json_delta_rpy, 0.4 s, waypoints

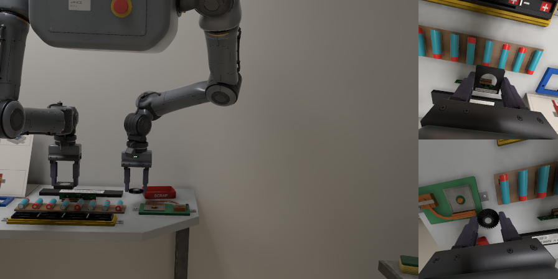R 364 8 62, 1 0 -100, -17 99 0, 47. L 321 231 76, 0 0 -100, -17 99 0, 57. Base. Camera -1198 -365 460, 99 9 -14, 10 -99 5

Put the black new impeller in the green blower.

{"right": {"position": {"x": -26.6, "y": -57.0, "z": -7.9}, "rotation": {"roll": -0.1, "pitch": 0.3, "yaw": 0.0}, "grip": 0.46}, "left": {"position": {"x": 0.0, "y": 0.2, "z": -0.1}, "rotation": {"roll": 0.1, "pitch": 0.0, "yaw": 0.0}, "grip": 0.51}}
